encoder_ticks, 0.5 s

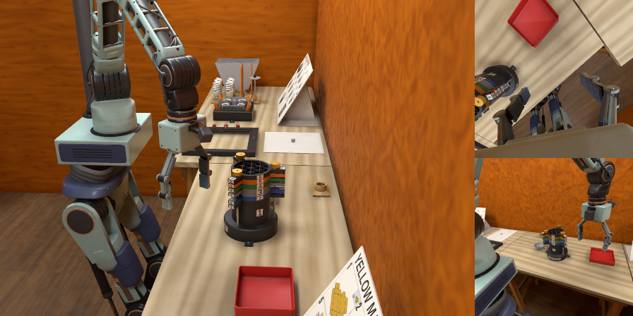R joints 65 25 15 105 -9 50 -16, 316 -378 225, 1 -1 -100, -50 -87 0, 118. Torso joints 418. Base. Camera 505 -1315 718, -7 92 -39, 100 7 -1
2792,2338,2224,3247,1951,2614,1867,118,418,0,0,2048

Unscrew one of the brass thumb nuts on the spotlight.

2614,2275,2119,3280,2017,2635,2460,44,418,0,0,2048
